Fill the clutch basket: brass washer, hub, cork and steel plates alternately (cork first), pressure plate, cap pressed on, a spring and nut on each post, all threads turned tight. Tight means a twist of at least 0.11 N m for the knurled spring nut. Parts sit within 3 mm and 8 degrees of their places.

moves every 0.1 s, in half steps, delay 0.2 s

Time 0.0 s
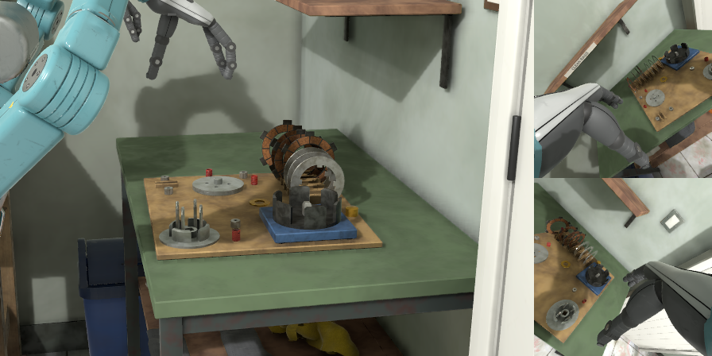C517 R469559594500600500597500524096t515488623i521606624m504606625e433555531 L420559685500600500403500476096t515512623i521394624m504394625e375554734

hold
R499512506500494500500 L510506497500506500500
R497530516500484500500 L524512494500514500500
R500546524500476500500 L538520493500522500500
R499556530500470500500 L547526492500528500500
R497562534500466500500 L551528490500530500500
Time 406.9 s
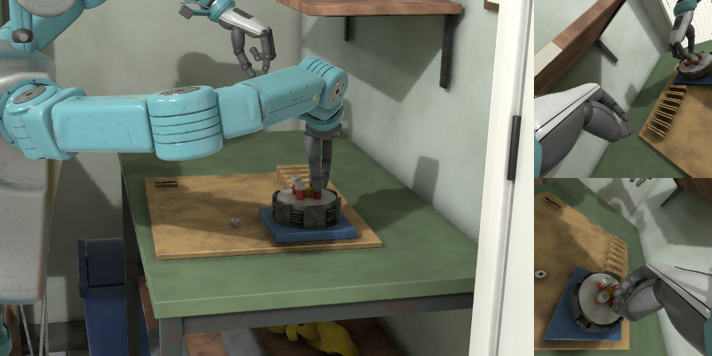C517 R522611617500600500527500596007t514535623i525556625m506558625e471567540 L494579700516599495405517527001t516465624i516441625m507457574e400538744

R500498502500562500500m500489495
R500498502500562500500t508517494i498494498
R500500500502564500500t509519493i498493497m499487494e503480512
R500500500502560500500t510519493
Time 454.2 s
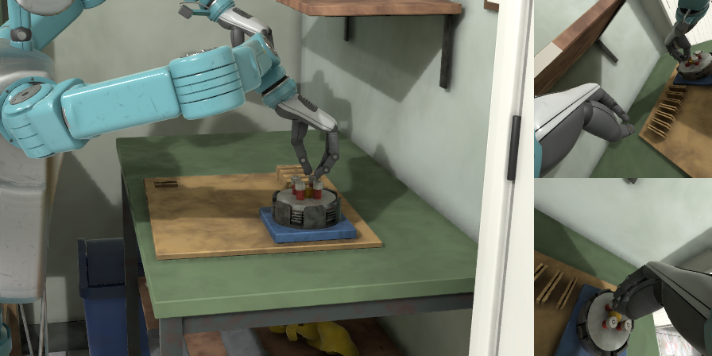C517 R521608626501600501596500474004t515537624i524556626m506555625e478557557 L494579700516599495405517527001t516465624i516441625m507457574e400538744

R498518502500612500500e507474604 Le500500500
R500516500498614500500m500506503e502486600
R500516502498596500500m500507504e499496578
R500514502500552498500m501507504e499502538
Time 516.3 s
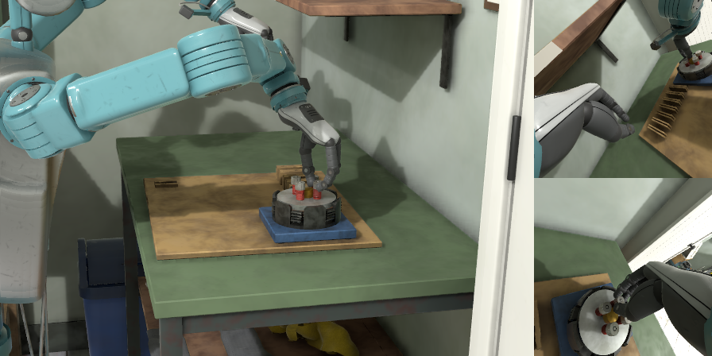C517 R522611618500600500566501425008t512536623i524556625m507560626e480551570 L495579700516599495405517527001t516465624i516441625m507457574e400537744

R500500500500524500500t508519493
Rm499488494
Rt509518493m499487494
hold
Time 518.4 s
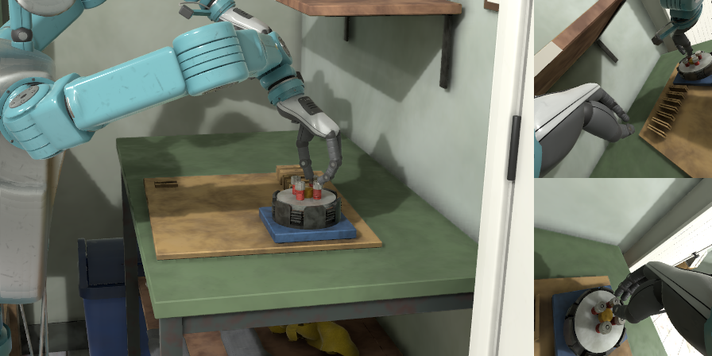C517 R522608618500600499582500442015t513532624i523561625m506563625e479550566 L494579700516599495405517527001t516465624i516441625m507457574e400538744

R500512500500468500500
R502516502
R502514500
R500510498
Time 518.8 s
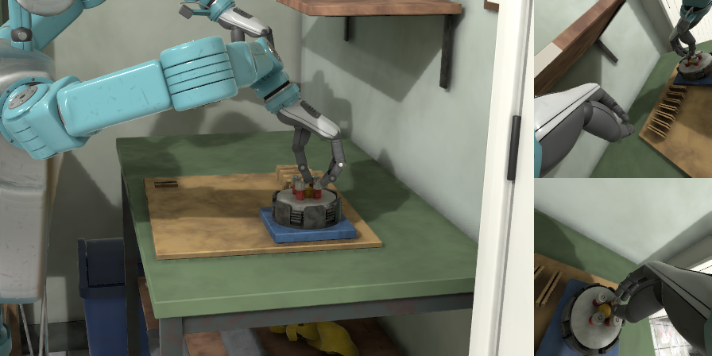C517 R522610618500600499597500477016t514531624i523562625m506563625e476553554 L494579700516599495405517527001t516465624i516441625m507457574e400538744

Ri501501500
R500502500
hold
Rt501500500
Rt500504500i500496500m500495500
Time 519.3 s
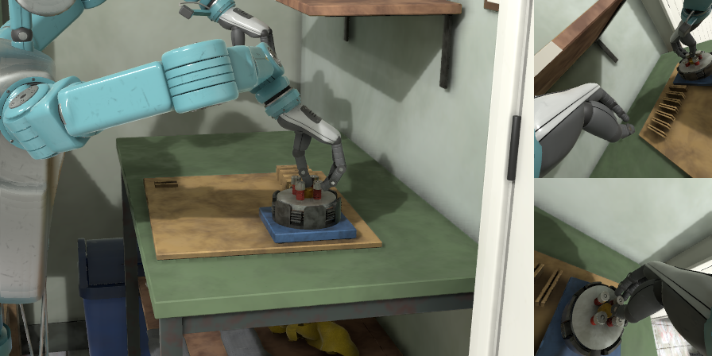C517 R522611618500600500597500476016t515531624i524563625m506563625e476554554 L494579700516599495405517527001t516465624i516441625m507457574e400538744

hold
Rt500504500m500495500
Rt500499500i500496500m500500499
Rt501507498i499497499m500495498
Rt502515495i498494498m499492496
Rt502519493i498493497m499490495
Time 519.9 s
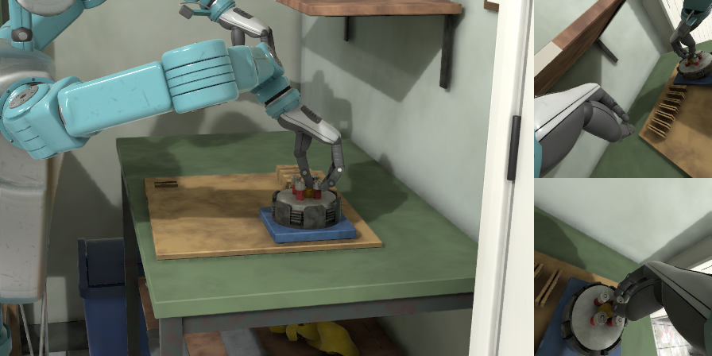C517 R522611618500600500597500476011t515533624i524560625m507560626e476554554 L495579700516599495405517527001t516465624i516441625m507457574e400538744

Rt502514495i499495498m499492496
Rt502515495i499494498m500491497
Rt502517494i498493497m500490496
R500500500500514500500t503519493i498492497m500489495
R500500502500540500500t503520493
R500500502500558500500e517484555
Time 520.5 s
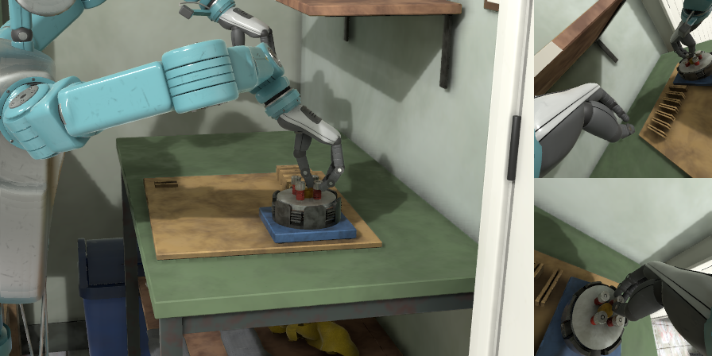C517 R522611618500600500597500475008t514535624i524558625m507559625e476554554 L494579700516599495405517527001t516465624i516441625m507457574e400538744

R500500502500562500500t504520492m499488494
R500500500500564500500t504517494i499494498m499488495
R500500500500564500500t504514495i499496499m498488495
R500500500500562500500t505516494i499495498m498487494e511494557
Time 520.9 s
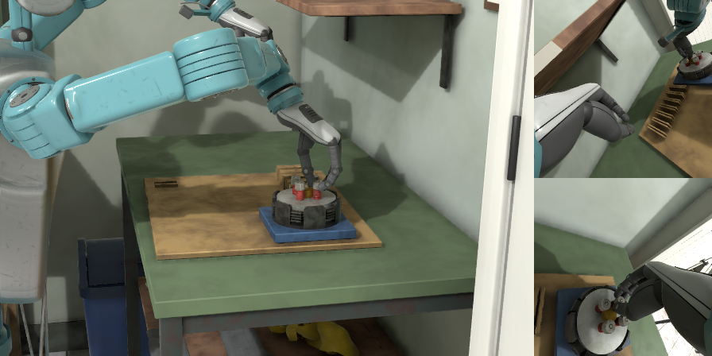C517 R522611618500600500579500439008t513536624i523557624m507561626e479552564 L495579700516599495405517527001t516465624i516441625m507457574e400538744

R502500500500562500500t505514495i499496499m499488495
R502498500500548500500t506514495
R500498500500524500500t508516495i499496499m499488495
Rt509518493i498495498m498486493
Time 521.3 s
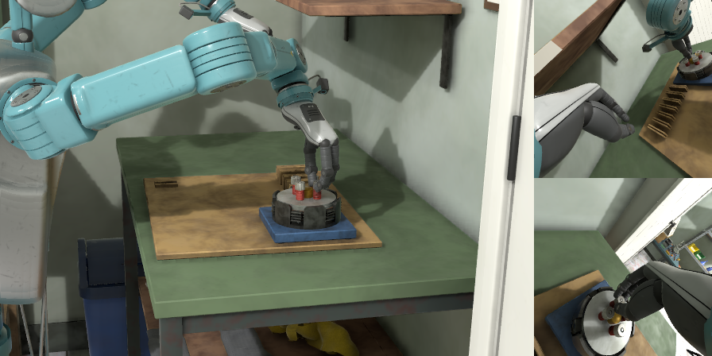C517 R522611618500600500543500410007t511537623i524556624m507560626e482551575 L495579700516599495405517527001t516465624i516441625m507457574e400538744

Rt510519493
hold
Rt505510497i499497499m500493497
Rt499500500i501500500m501500500
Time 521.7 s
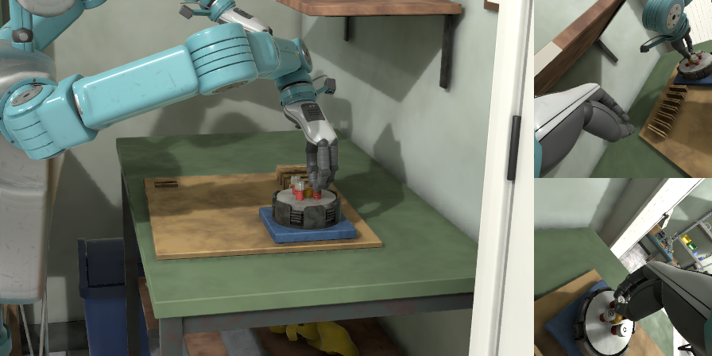C517 R522611618500600500538500408006t511537623i523556624m505560626e482552577 L495579700516599495405517527001t516465624i516441625m507457574e400538744

Rt500499500i500501500m501501500
Rt501498500i500502500m501502500
Rt501498500i500502500m500502500
Rt501498500i500502500m500502500
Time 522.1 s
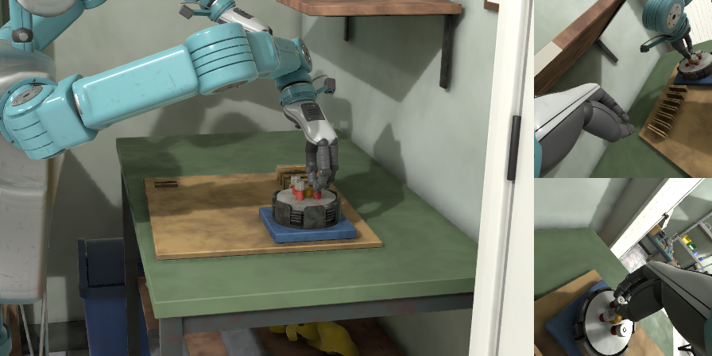C517 R522611618500600500538500408010t509535623i524557625m506562626e482552577 L495579700516599495405517527001t516465624i516441625m507457574e400538744

Ri500502500
Ri500502500
R500496500t500499500
R500488500
R500482500i500499500
R500478500t502499500i500501500e494484502
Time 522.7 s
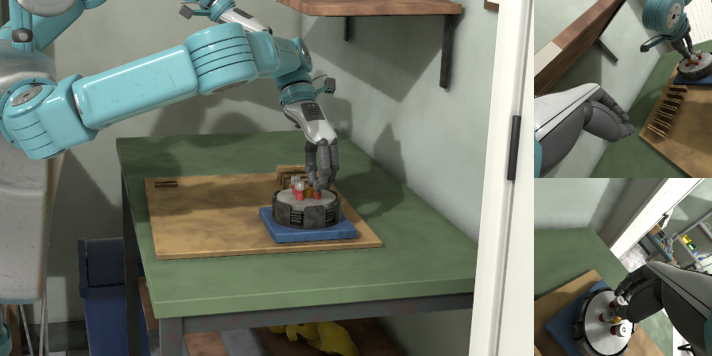C517 R522611618500600500538500408014t510533623i524561625m506564626e482552577 L495579700516599495405517527001t516465624i516441625m507457574e400538744

R496480504500496500500t503499501e490476503
R487490509500486500500t503498501i500502501m500499500e490478499
R477500512500476500500t503499501m500499499e491484489
R473502514500468500500t502499500
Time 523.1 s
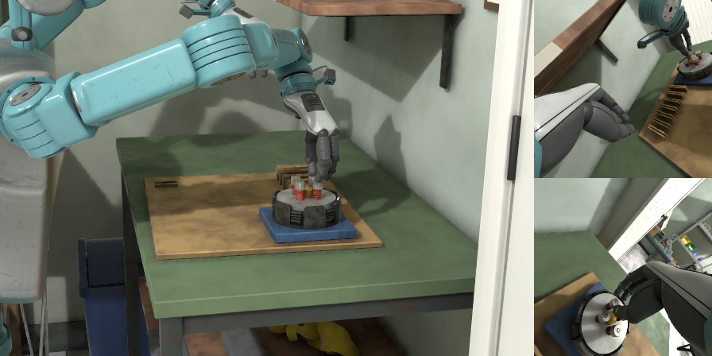C517 R522607619500600500539500408016t512532623i524561625m506564626e481548578 L494578700517599495405517527001t516465624i516441625m507457574e400537744

R469498517500466500500
R467500517500464502500
R475502514500470500500
R483500509500480500500
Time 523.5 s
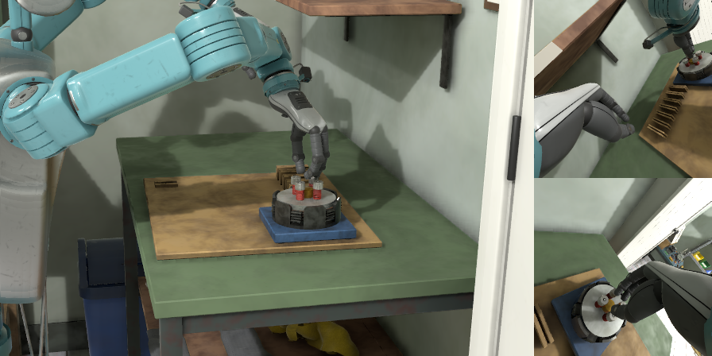C517 R516607622500600500558500419017t515531624i524563626m506563625e479546575 L494579700516599495405517527001t516465624i516441625m507457574e400538744

R490500505500464500500
R496500502500428502500
R500500498500402502500
R500500498502392500500
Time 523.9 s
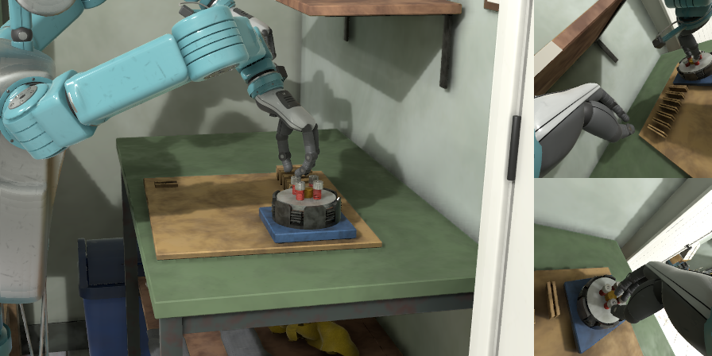C517 R512607624500600500572500431017t515531624i524562626m506563625e478546571 L494579700516599495405517527001t516465624i516441625m507457574e400538744

R500500498502390500500
R500500498500390500500e467546412
R500500498500394500500
R500500498500400500500
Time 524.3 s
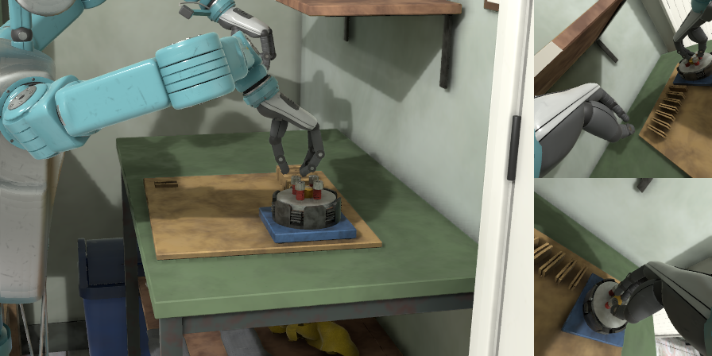C517 R512607624499600500600501506017t515531624i524562626m506563625e473553550 L494579700516599495405517527001t516465624i516441625m507457574e400538744

R502500498500404502500
R502500498502406500500e495518488
R502500500502408500500
R502500498500404500500e524524520 Le500500500
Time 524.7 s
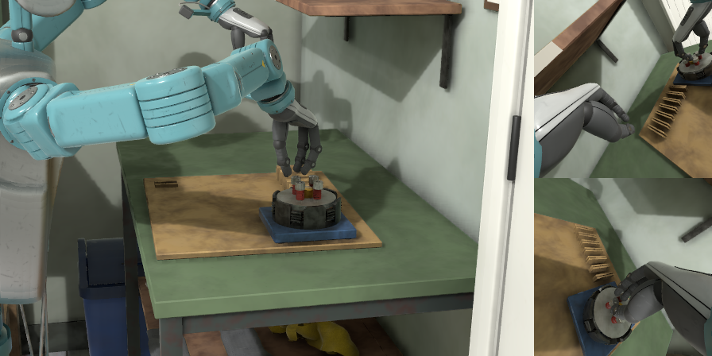C517 R512607623500600499568501573017t515531624i524562626m506563625e468562539 L494579700516599495405517527001t516465624i516441625m507457574e400538744

R502502500500398500500
R502502500500394500500
R500498502500390500500
R500500502500390500500
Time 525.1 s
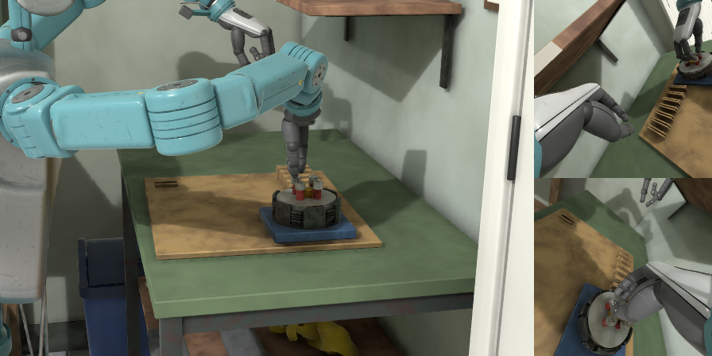C517 R512607623500600499514501599017t515531624i524562626m506563625e472566542 L494579700516599495405517527001t516465624i516441625m507457574e400538744

R502502502500390500500e540494599
R500502502500390498500
R500498502500390498500e525488606
R500500500498422500500
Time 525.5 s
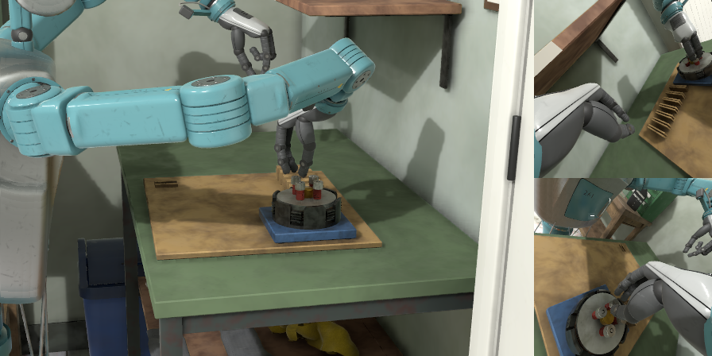C517 R513607623500600500430500572017t515531624i524562626m506563625e482567561 L495579700516599495405517527001t516465624i516441625m507457574e400538744

R500498500498466498500
R500500498498492498500
hold
hold
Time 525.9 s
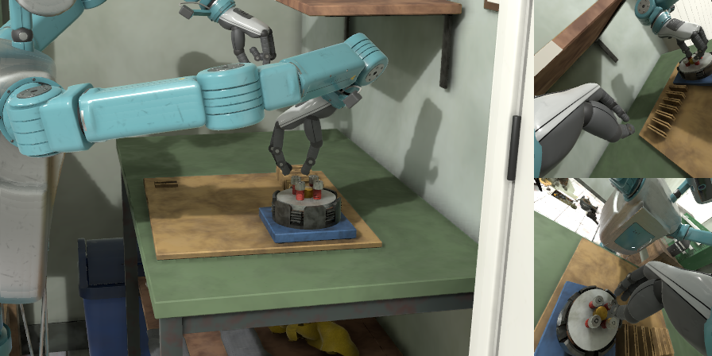C517 R513607624500600501403500524017t515531624i524562626m506563625e486565576 L495579700516599495405517527001t516465624i516441625m507457574e400538744

R504506500
R504508500498500498500
R502506500
R500504500498500500500
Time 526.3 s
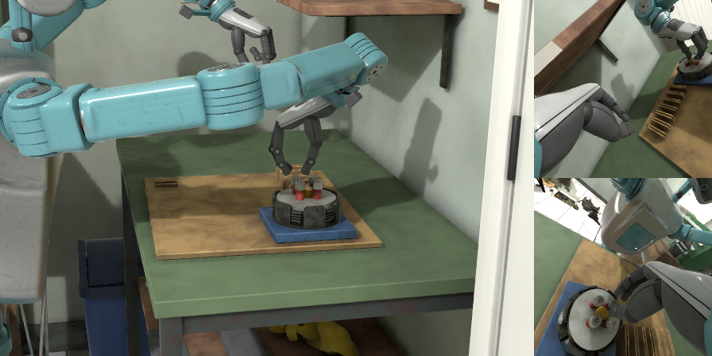C517 R513607624500600501403500524017t515531624i524562626m506563625e486566576 L494579700516599495405517527001t516465624i516441625m507457574e400538744

R500508500
R500514500
R500516500
R500512498
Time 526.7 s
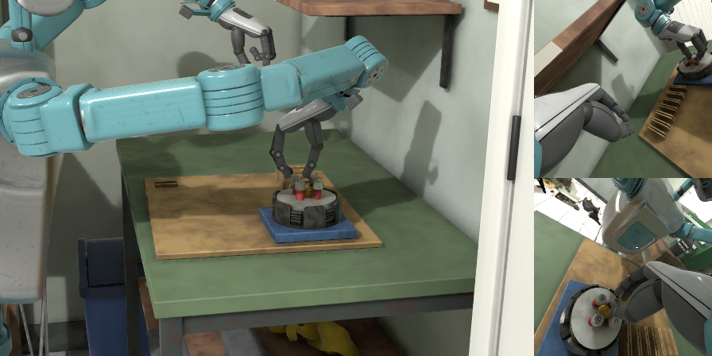C517 R513609624500600499403500524017t515531624i524562626m506563625e486566577 L494579700516599495405517527001t516465624i516441625m507457574e400538744

R500506500
R500502500
hold
hold
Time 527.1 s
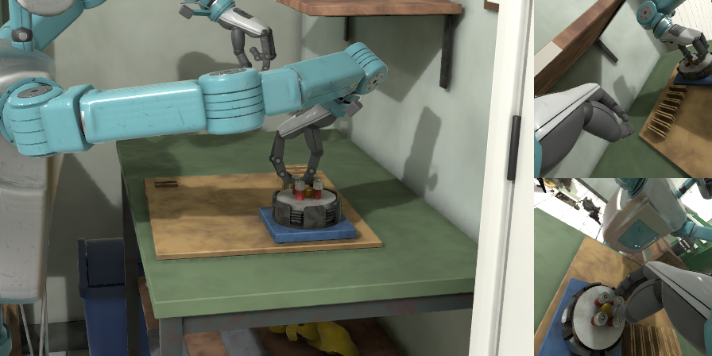C517 R513611623500600499403501524017t515531624i524562626m506563625e486567576 L494579700516599495405517527001t516465624i516441625m507457574e400538744

Rt500504500i500494499m500495500
hold
Ri500495500m501500500
Rt500504500i499496500
Rt501506498i499498499m500495498
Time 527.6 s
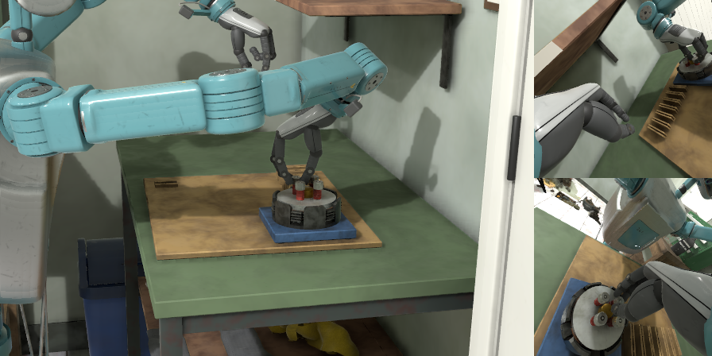C517 R513611624500600499403500524011t515533624i524558625m506561626e486567576 L494579700516599495405517527001t516465624i516441625m507457574e400538744

Rt502512496i498495498m499491497
hold
Rt501513496i499494498m499491497
Rt501512496
hold
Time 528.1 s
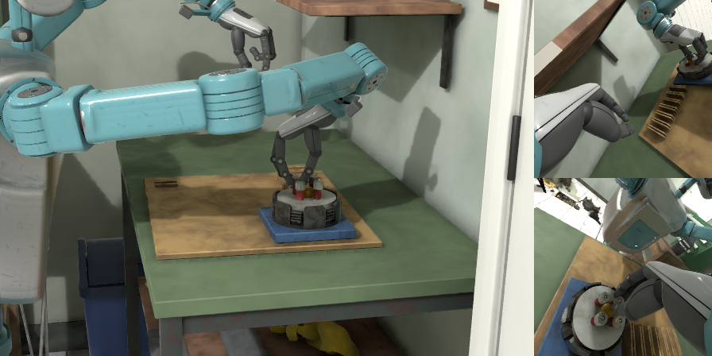C517 R513611623500600499403500524008t515535624i524557625m506560625e486567576 L494579700516599495405517527001t516465624i516441625m507457574e400538744

hold
R500500500500526500500
R500500500500552500500
R500500498500562500500e487496441
R500500498500564500500t502513495i498494497m500492496
R500500498500564500500t504515494i498494497m500491495
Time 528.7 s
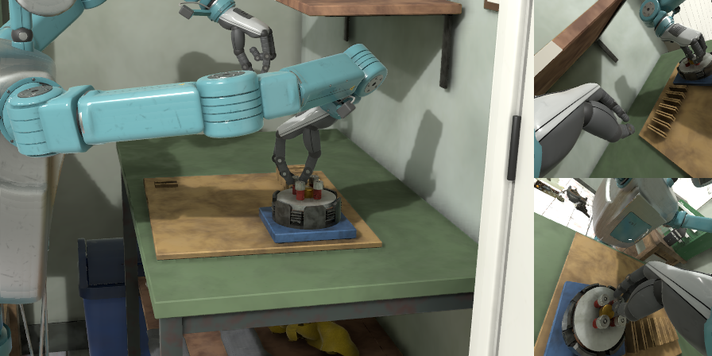C517 R513611624500600499409501541008t514536624i524556625m506560625e485568571 L495579700516599495405517527001t516465624i516441625m507457574e400538744

R500500500502564500500t506517494i498494497m500489495
R500498500502564500500t507518494i498493498m500488495e477496442
R498498500500558500500
R500500500500536500500m499487494
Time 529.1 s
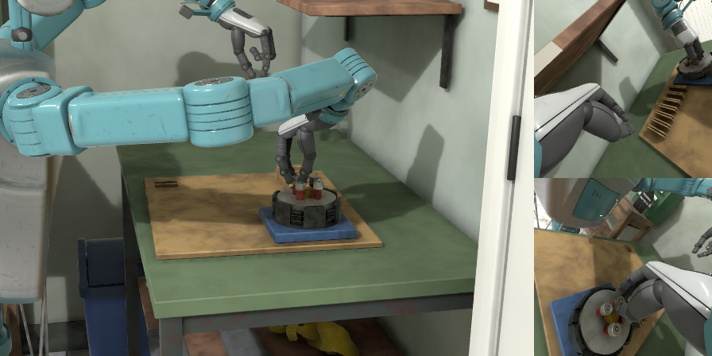C517 R513611623500600499438501578007t511536623i524555624m506561625e481568558 L494579700516599495405517527001t516465624i516441625m507457574e400538744

R500500500500514500500
Rt509518493i499494497
hold
Rt507514495i499496498m500490496
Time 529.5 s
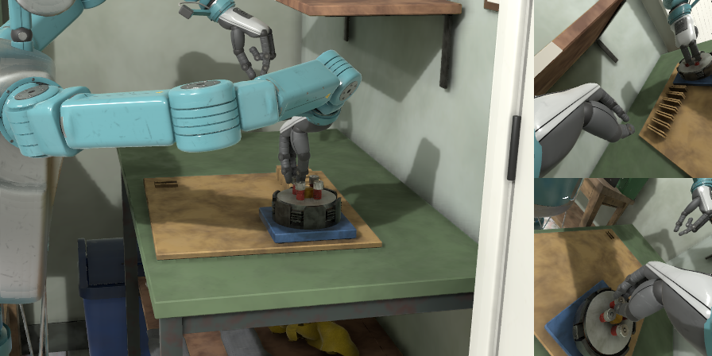C517 R512611623500600499462501592007t511536623i523554624m506561626e478567551 L494579700516599495405517527001t516465624i516441625m507457574e400538744

Rt502505499i499499500m500496499
Rt500499500i499500500m500501500
Rt500499500i499501500
Rt501498500i500502500m500502500
Rt501497500i500503500m500502500
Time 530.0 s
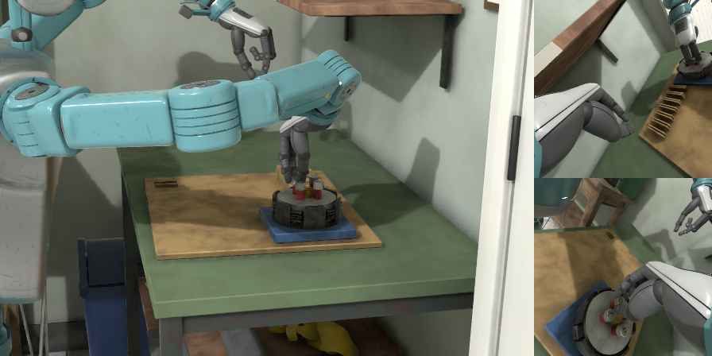C517 R512611623500600499462501592009t510535623i524555624m506562626e478567551 L494579700516599495405517527001t516465624i516441625m507457574e400538744

Ri500503500m500502500
Rt501497500
R502498500m500499500
R500492500t501497501
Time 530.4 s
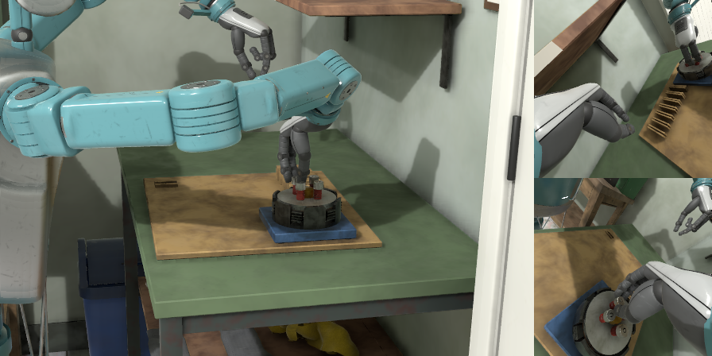C517 R513611623500600499462501593013t510533623i524559625m506565626e478567551 L494579700516599495405517527001t516465624i516441625m507457574e400538744

R500486500
R500480500
R500478498t501500500
R500478500t502501500i500502500
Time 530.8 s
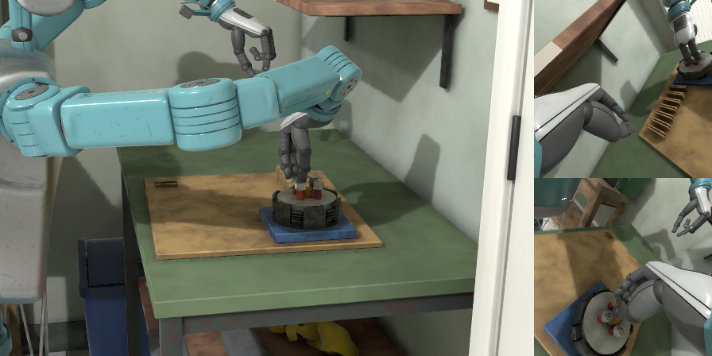C517 R513609623500600499462501593016t511531624i524559625m506564626e478567551 L494579700516599495405517527001t516465624i516441625m507457574e400538744

R500480500t503501500i500503500
R500488500t503500501i500503501
hold
Rm500500499
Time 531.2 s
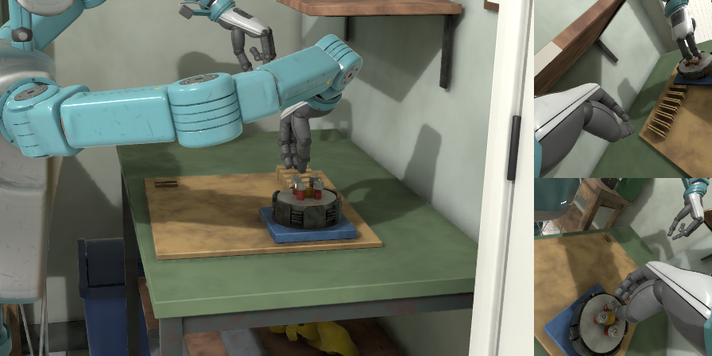C517 R513605623500600499462501593017t513531624i524561625m506563626e478565551 L494579700516599495405517527001t516465624i516441625m507457574e400538744

Rt501500500
R500498498500502500500t501498500i500502500m500502500
R501494484504510500500t501492500i500508500m500507500
R505490465506520499500t500487500i500513500m500512500
R512490447508528499500t500484500i500517500m500516500
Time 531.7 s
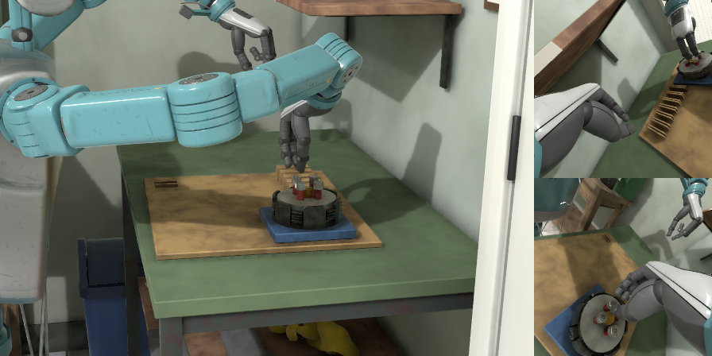C517 R513604623500600499463500593019t515530625i524564625m506564625e478565551 L495579700516599495405517527001t516465624i516441625m507457574e400538744

R517490440510532499500t500482500i500517500m500518500e463508443
R523490440510534499500t500485500i500514500m500514500e461508447
R525490440510534499500
R527492440510534499500
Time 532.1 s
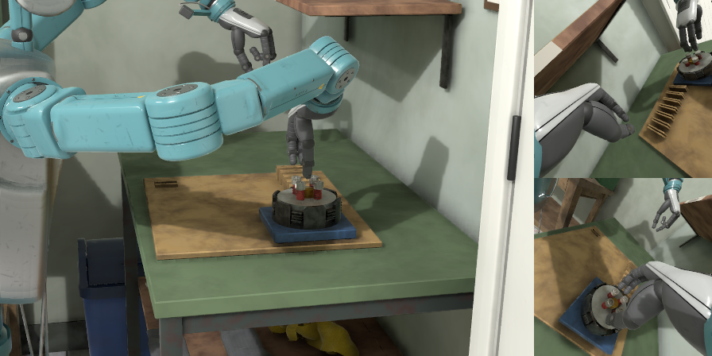C517 R516602612501600506484494599058t515511625i524584626m506584625e471567541 L495579700516599495405517527001t516465624i516441625m507457574e400538744

R529492441510536499500
R531494441510536499500
R531494441510534499500
R531494441510534499500
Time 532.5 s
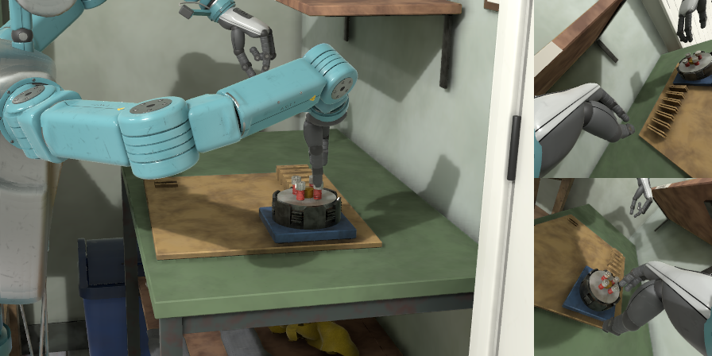C517 R522600599504599513510486599070t515504625i524589626m506589625e464570532 L494579700516599495405517527001t516465624i516441625m507457574e400538744

R531494443510534499500
R529496443510534499500
R530496445508534499500
R523496460506526499500
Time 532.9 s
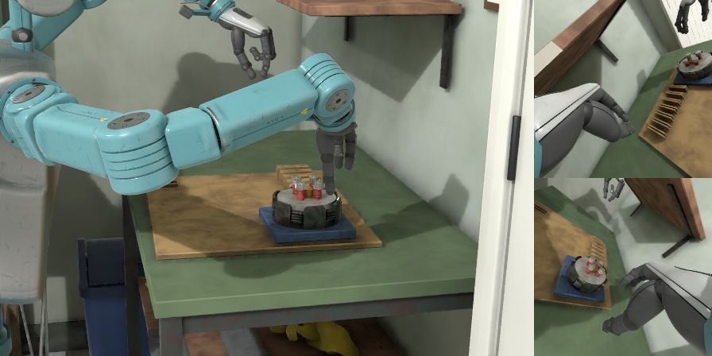C517 R529599587509598519535479591070t515504625i524589626m506589625e457574526 L494579700516599495405517527001t516465624i516441625m507457574e400538744

R514498477504516500500
R507500489
hold
R500500500500500500500
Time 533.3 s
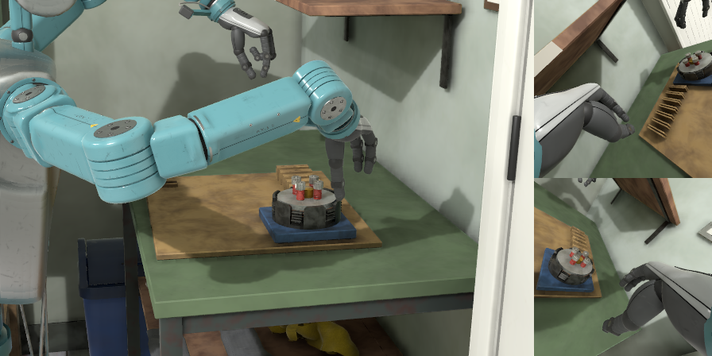C517 R533598580512597522549475583070t515504625i524589626m506589625e454576523 L494579700516599495405517527001t516465624i516441625m507457574e400538744

hold
hold
hold
hold
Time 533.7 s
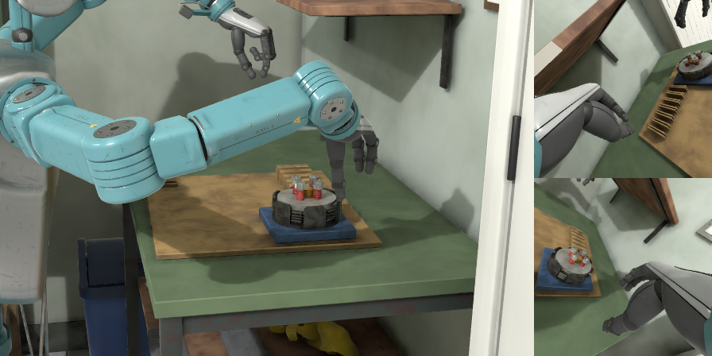C517 R533598579512597522550475583070t515504625i524589626m506589625e453576523 L494579700516599495405517527001t516465624i516441625m507457574e400538744

hold
hold
hold
hold
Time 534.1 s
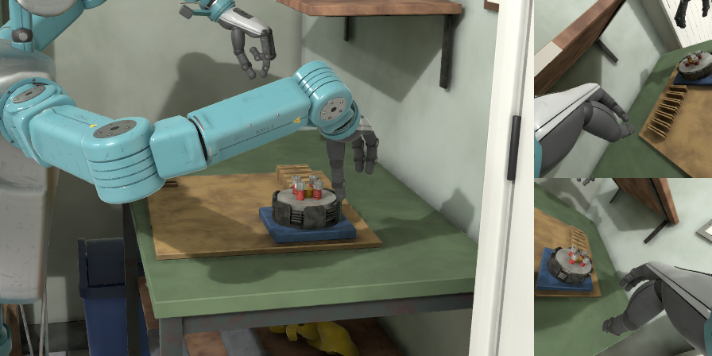C517 R533598579512597522550475583070t515504625i524589626m506589625e453576523 L494579700516599495405517527001t516465624i516441625m507457574e400538744

done
